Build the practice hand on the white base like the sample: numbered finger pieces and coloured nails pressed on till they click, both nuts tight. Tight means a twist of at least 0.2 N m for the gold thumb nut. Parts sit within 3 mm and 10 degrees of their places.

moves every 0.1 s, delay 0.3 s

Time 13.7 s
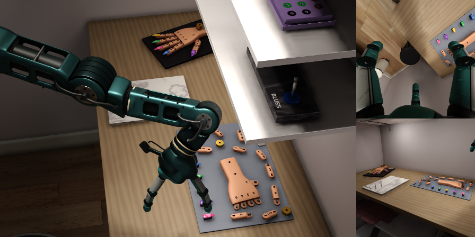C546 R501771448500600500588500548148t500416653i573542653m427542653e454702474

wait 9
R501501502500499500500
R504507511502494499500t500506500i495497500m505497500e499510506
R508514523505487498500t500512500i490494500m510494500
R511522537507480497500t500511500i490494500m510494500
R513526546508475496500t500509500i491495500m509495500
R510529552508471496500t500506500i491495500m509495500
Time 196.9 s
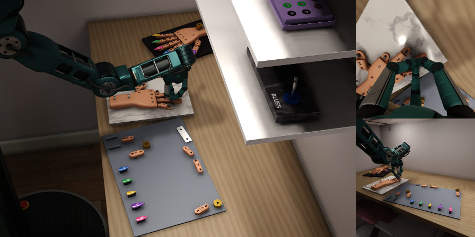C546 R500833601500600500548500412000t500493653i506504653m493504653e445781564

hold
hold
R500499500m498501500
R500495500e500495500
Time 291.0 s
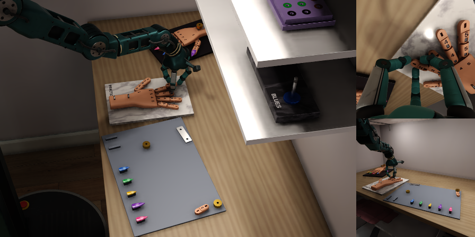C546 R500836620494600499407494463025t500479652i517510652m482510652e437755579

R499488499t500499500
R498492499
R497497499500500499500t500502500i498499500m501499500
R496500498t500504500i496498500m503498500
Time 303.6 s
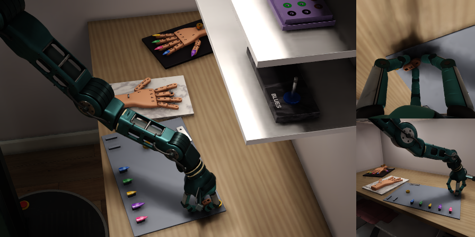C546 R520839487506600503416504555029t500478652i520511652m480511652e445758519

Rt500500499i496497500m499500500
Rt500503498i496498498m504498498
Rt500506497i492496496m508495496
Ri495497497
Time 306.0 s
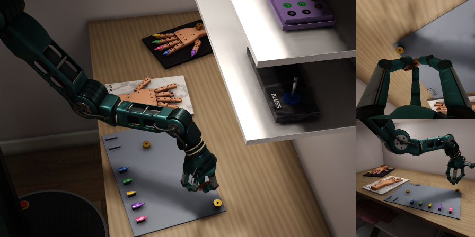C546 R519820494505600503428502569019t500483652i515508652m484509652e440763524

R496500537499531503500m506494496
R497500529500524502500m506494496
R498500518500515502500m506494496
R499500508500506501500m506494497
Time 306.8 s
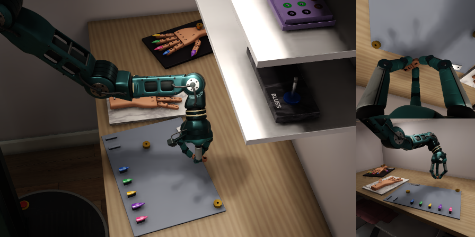C546 R516819519501600500488500599019t500483652i515508652m484509652e448759540

R500499500m507493496e501504500
Rm507493496e501508500
Rm506493496e501512500
Rt500506497m506493496e501514500
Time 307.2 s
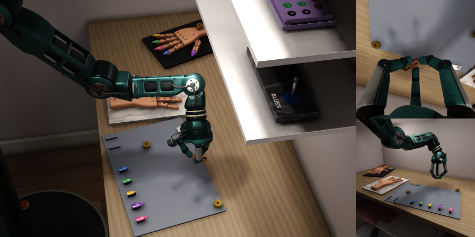C546 R516819518500600500488500599019t500483652i515508652m484509652e448759540

Ri496497498m506493496e502516500
Ri496497498m506493496e502517500
Ri496497498m506493496e503517500
Ri496497498m506493496e503516500
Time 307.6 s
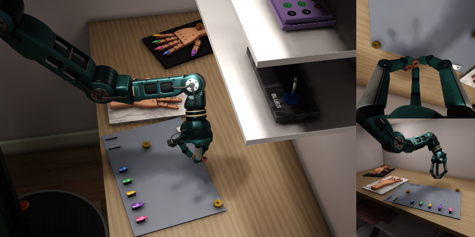C546 R516818518500600500488500599019t500483652i515508652m484509652e448764540

Ri496497498m506493496e503515500
R500500500i496497498m506493496e503513500
Ri497497498m506493496e503509500
R500500500i497497498m506492496e502506500
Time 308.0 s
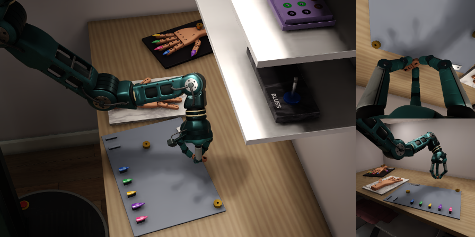C546 R516818518501600500488500599019t500483652i515508652m484509652e449773540

Ri497497498m506492496
Rm506492496
Rm506492496
Rm506492496
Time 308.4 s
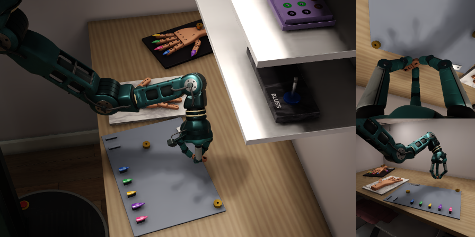C546 R516818518500600500488500599019t500483652i515509652m484509652e449776540

Rm506492496
Rm506492496
R499492503500502496500m506492496
R498481507499506491500m506492496
R496479516499512485500m506492496
R494484525501519480500i497497499m506492496
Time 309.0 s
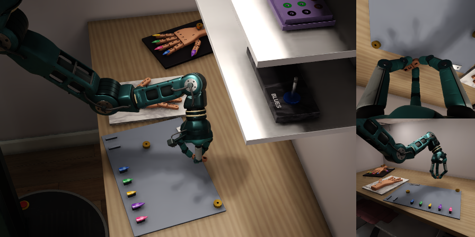C546 R516817519503600500489500599019t500483652i515509652m484509652e449777540

R493491530505524478500i497497499m506492496
R494497532508525477500i497497499m506492496
R494501532511523477500i497497498m506492496
R494502531515522477500i497497498m506492496
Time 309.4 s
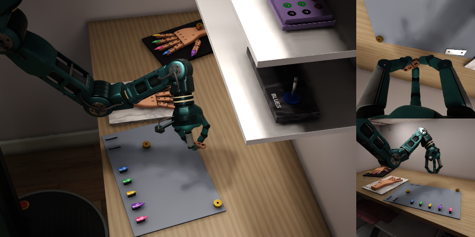C546 R515810528530595497516498599019t500483652i515509652m484509652e441784545

R494502531519520478500i497497498m506492496
R495501532521519480500i497497498m506492496
R495501532524518483500i497497498m506492496
R495501534528517486500i497497498m506492496
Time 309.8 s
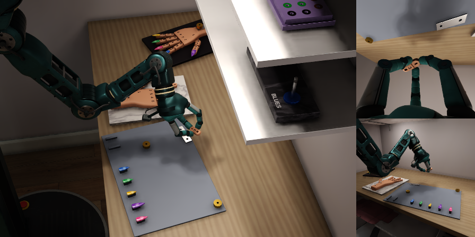C546 R513810542561579500541468585019t500483652i515509652m484509652e429792549

R495501535530516490500i497497499m506492496
R495501535532516495500i497497499m506492496
R495500535532515500500i497497499m506492496
R496500536532514504500t499506498i497497498m506492496
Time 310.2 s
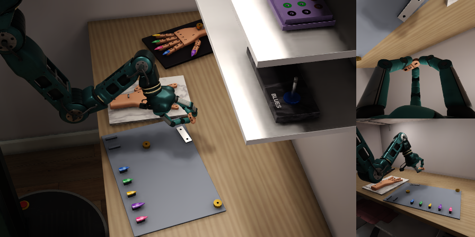C546 R511810558578562510549430553019t500483652i515509652m484509652e420796550

R496500537532513508500t499506498i497497498m506492496
R496500537531513512500t499506498i497497498m506492496
R497499536528514516500t499507497i497497498m506492496
R497499535526515519500t499507497i497497498m506492496
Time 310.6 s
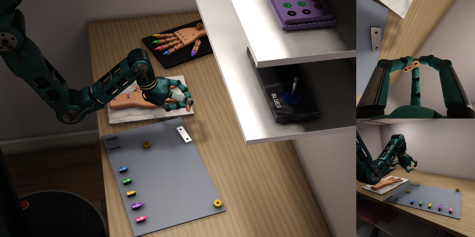C546 R509810574579558521559419503019t500483652i515509652m484509652e419797551

R497499535522516522500t499506497i497497498m506492496
R498499534518516525500i497497498m506492496
R498498532514517528500i498497499m506492497
R498498530509518529500t499506498i498497499m506492496
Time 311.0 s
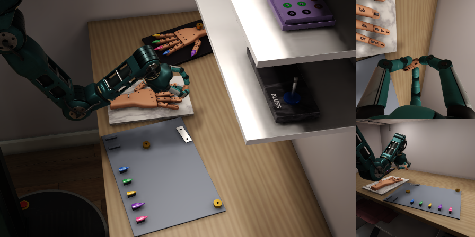C546 R508810590568568528573444460019t500483652i515509651m484509652e426793553

R499498529504518529500t499506498i498497499m507492496
R499499527501518529500i497497499m507492496
R500499521495515528500t499507497i497497499m506492496
R501499514490510527500i497497498m506492496
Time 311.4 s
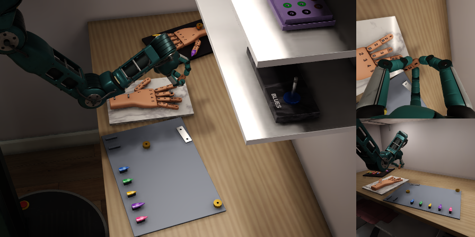C546 R506810602545585526575479437019t500483652i515509652m484509652e435787558

R501499509489506524500t499506497i497497498m506492496
R501500505490504519500t499506497i497497498m506492496
R501501504492504514500t499506497i498497498m506493496
R500500503494503510500i498497498m506492496
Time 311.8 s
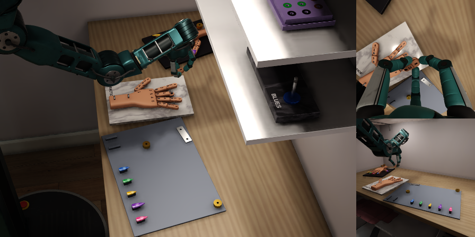C546 R506810610506599509564503423019t500483652i515509652m484509652e453766568

R499500501497501505500i498497499m506492496
Ri498497499m506493496
Ri498497499m506493496
Rt499506498i497497499m506493497
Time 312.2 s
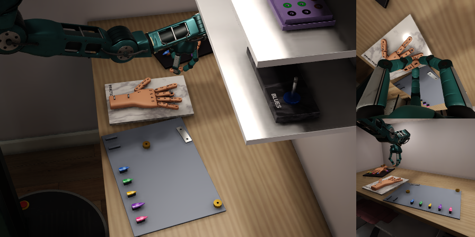C546 R505810611490600500560506420019t500483652i515509651m484509652e460752573

R500502500t499506498i497497499m506493497
R500507500i498497499m506493497e500507500
R500515500t499507497i498497499m507492496e500515500
R500522500t499507497i498497499m507492496e500519500
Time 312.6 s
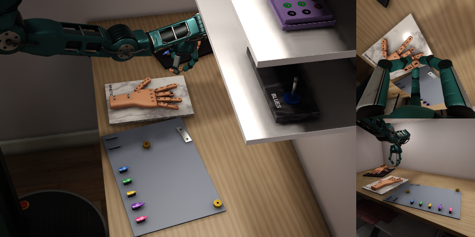C546 R505810611490600500560506420019t500483652i515509652m484509652e460752573

R500525500i498497499m506492496e501518500
R500520500t499506497i498496498m506493496e501517500
R500517500t499506497i497496498m506493496e500517500
R500516500t499506497i498496498m506493496e500517500
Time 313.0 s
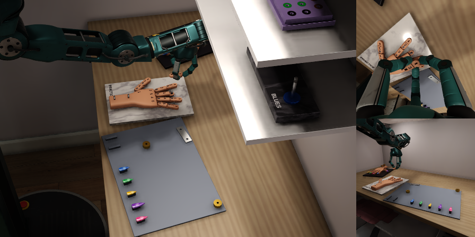C546 R505819611490600500560506420019t500483652i515509652m484509652e460759573

R500517500t499506497i498497499m506492496e500517500
R500516500t499506497i498497499m506493496e501518500
R500516500i498497499m506493496e500518500
R500517500i498496498m506493496e500517500
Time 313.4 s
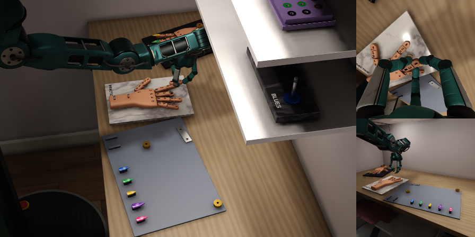C546 R505826611490600500560506420019t500483652i515509652m484509652e460766573

R500515500t499506498i498496499m506493497e500517500
R500508500t499506498i498496499m506493497e500516500
Ri498496499m506493497e500509500
Rt499507497i498496498m506493496
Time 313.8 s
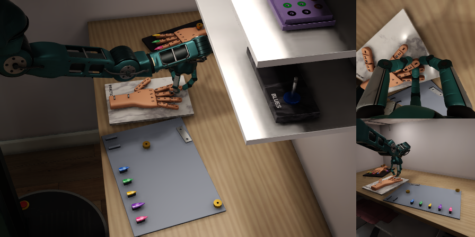C546 R505834611490600500560506420019t500483652i515509652m484509652e460774573

Rt499507497i498496498m506492496
Rt499507497i498496498m506492496
Rt499506497i498496499m506493496
R500501499501500500500t499506497i498496499m506493496
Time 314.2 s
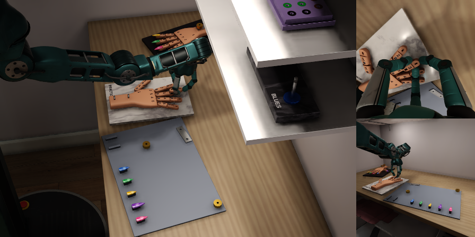C546 R505834611490600500560506420019t500483652i515509652m484509652e460776573

R499501499502499500500t499506497i498496499m506493496
R499501499502499500500t499506497i498496498m506493496
Ri498496498m506493496
R500502500i498496498m506493496
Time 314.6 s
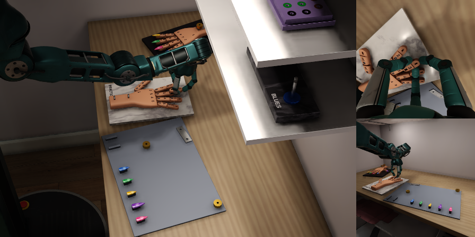C546 R505834611490600502560507420019t500483652i515509652m484509652e460777572

R500503500t499506498i498496499m506493497
R500503500t499506498i498496499m506493497
R500503500i498496499m506493496
Rt499506497i498496498m506493496
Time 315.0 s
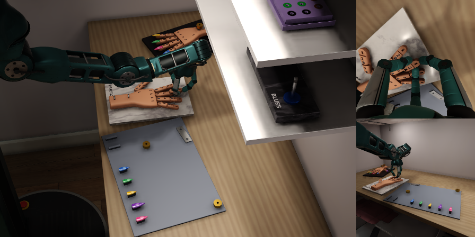C546 R505835611490599503560508421019t500483652i515509651m484509651e460778572

Rt499506497i498496498m506493496
Ri498496499m506493497
Rt499506498i498496499m506493497
Rt499506498i498496499m506493497
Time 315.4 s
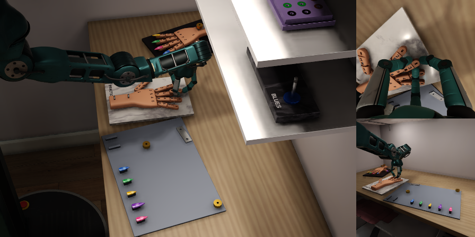C546 R505836611490599502560508421019t500483652i515509652m484509651e460777572

Ri498496498m506493496
Ri498496498m506493496
Rt500503499i499498500m503497499
Rt500499500i500500501m500500501
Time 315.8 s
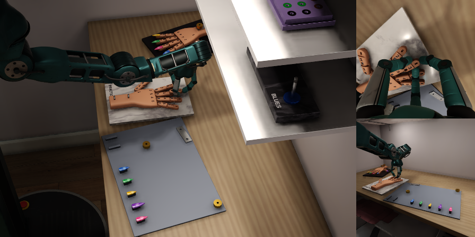C546 R505836611490599502560508421019t500483652i515509652m484509652e460777572

Ri501501500m499501500
Rt500498500i502501500m499501500
Rt500498499i502501499m498501499
Rt500498500i502501500m498501500
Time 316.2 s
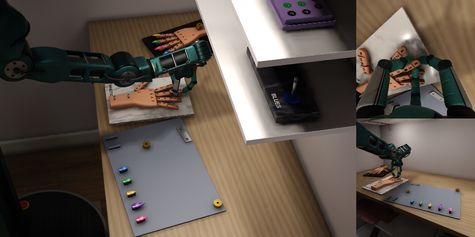C546 R505836611490599502560508421022t500481652i516509652m483510652e460777572

hold
Rt500498500i502501500
R500497500
R500491500t500499500
R499488500
R499487500
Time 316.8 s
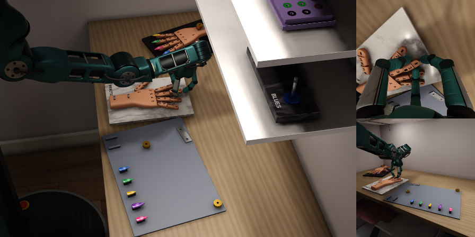C546 R505836611490599502560508421027t500478652i518511652m481511652e460777572

R499491500501500498500
R499495500502500496500
R497499499502500494500t500504500i496498500m503498500
R496500499503500493500
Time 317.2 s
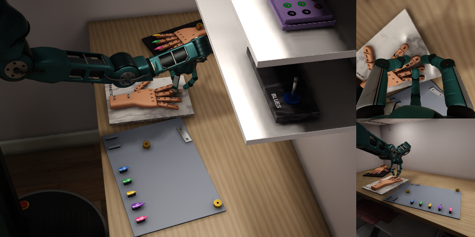C546 R505830611492600503561507421028t500478652i519511652m481511652e459779572

R495501499504500491500t500504500
R494500498505501489500t500504500i496498500m503498500
R492500498504501489500t500504500i496498500m503498500
R490500498503501490500t500504500i496498500m503498500
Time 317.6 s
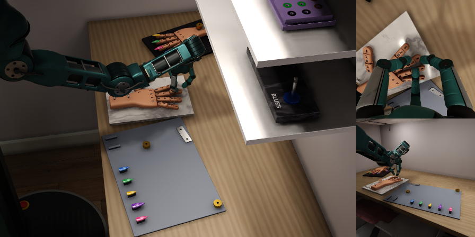C546 R504830611501600507561505421022t500481652i516510652m483510652e455787570

R490500498502501492500t500504500i496498500m504498500
R491501498501500494500t500504500i496498500
R494501499500500496500t500504500i496498500m504498500
Rt500504500i496498500m504498500
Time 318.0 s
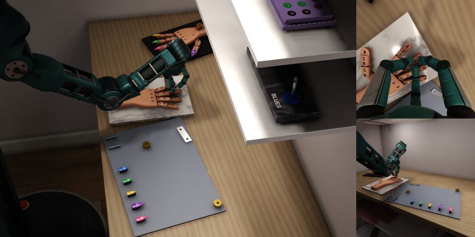C546 R500830610518598512560499420012t500486652i512507652m487507652e445801567

Rt500504500i496498500m504498500
Rt500504500i496498500m504498500
Rt500504500i496498500m504498500
Rt500504500m504497500
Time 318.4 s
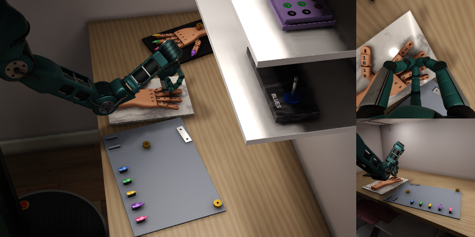C546 R499830610522597512560497420003t500491652i508505653m491505652e442803566

R501502499t500504498i494496497m505497497
R501504499t500506497i493496496m506496496
R500506499i492496496
R500505500
hold
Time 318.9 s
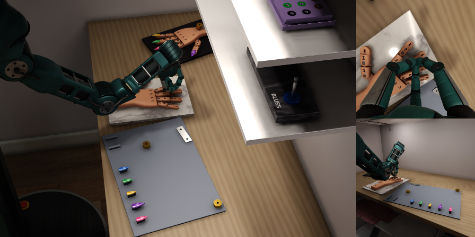C546 R499831610522597512560497420000t500492653i507504654m493504653e442803566

hold
R500504499
R500506499
R499509499
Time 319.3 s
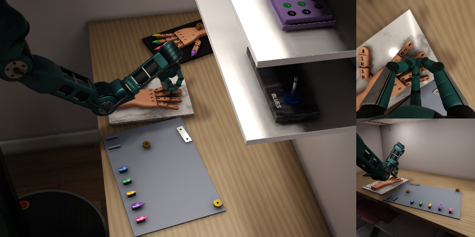C546 R499832610522597513560497420000t500493653i507504654m493504652e442804566

R499511499
R499513498m505497498
R499516498
R499518498
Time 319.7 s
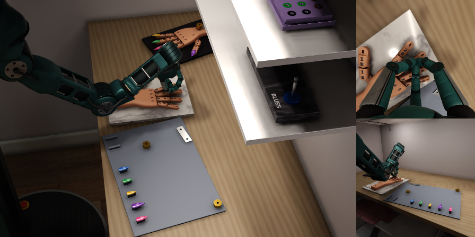C546 R499832610523597513560497420000t500493653i507504654m494503652e442804566

R499518498
R499519498
hold
hold
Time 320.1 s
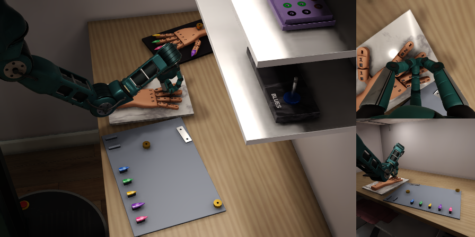C546 R499833610523596514560497420000t500493653i507504654m494503651e441805566

hold
R498520498
hold
R498521498
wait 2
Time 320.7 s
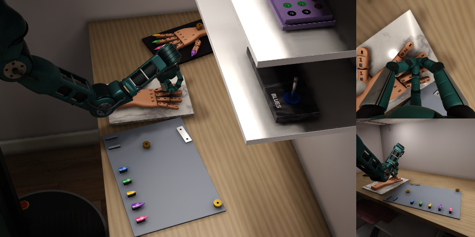C546 R499833610524596514560497420000t500493653i507504654m494503651e441805565

R498523497498500503500
R498525497
R499523498
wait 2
R500513499
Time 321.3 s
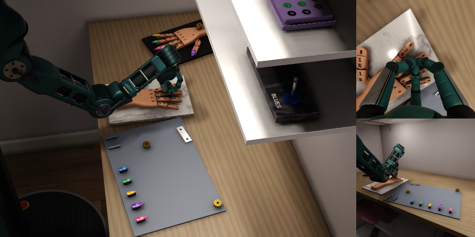C546 R499833610524596515560497420000t500494652i507504654m494504652e440805565

R501503499498500502500
R500492499501500498500
R498482496504500493500
R491474484507500487500
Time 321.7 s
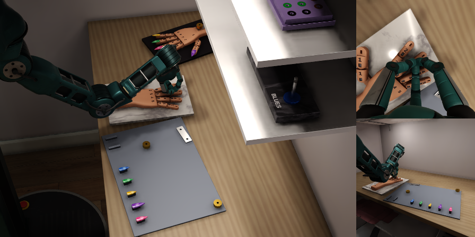C546 R499833610523596514560497420000t500494652i507504654m494504652e441805565

R485475471509500483500
R480484462509500482500
R480494458507501484500
R483499464504501488500
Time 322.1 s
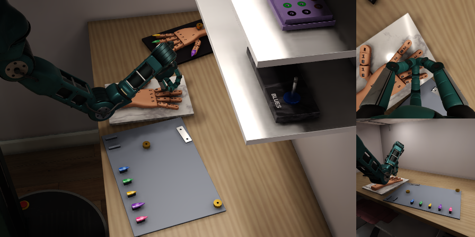C546 R497825606536591521560495420000t500493653i507504654m493504653e434812560

R487500474502500491500
R493501487
hold
hold
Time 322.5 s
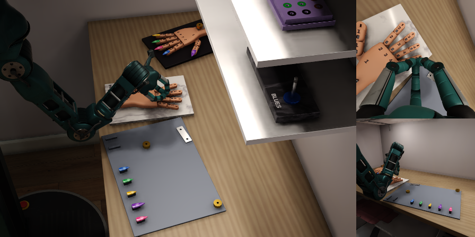C546 R489822590555579528557489419000t500493653i507504654m493504653e420821549

hold
hold
Rt500501499i497498498m502499499
Rt500484505i514508504m484509505
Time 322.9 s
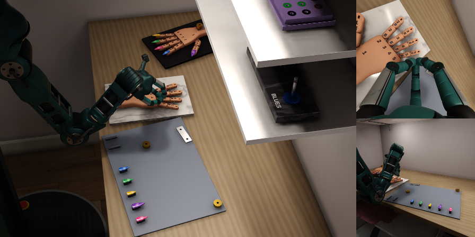C546 R488822588557577528557488419000t500493653i507504654m493504653e419821549

Rt500452507i536521507m462522508
Rt500435502i559534501m449530504
Rt500446496i550529497m450529496
Rt500466492
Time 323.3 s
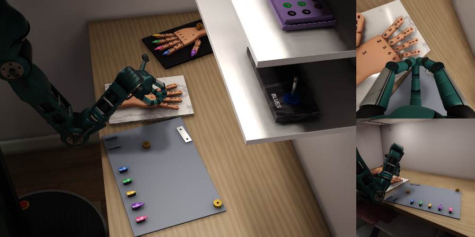C546 R488822588557577528557488419014t500484656i512507656m487508655e419821549

Rt500485495i517510493m480511493
Rt500493497
Rt500497499
Ri502501499
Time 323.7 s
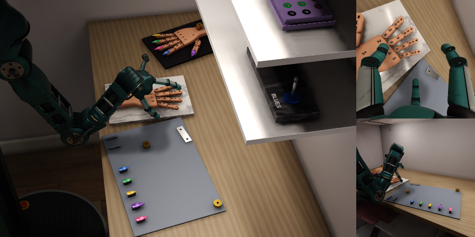C546 R488822588557577528557488419139t500420654i566538656m434538655e419821549

R500498500
R500491500e500492500
R500483500e500483500
R500477500e500478500
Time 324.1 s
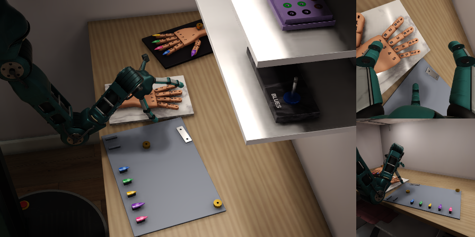C546 R488822588556578528557488419148t500415652i573542652m427542652e419821549

R500476500e501478500
R500479500e500479500
R500485500e497483500
hold
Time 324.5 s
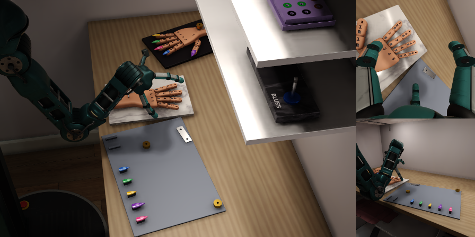C546 R488814588557577528557488419148t500415652i573542652m427542652e420812549

hold
hold
hold
R500500499500500499500t500501500i499499500m501500500
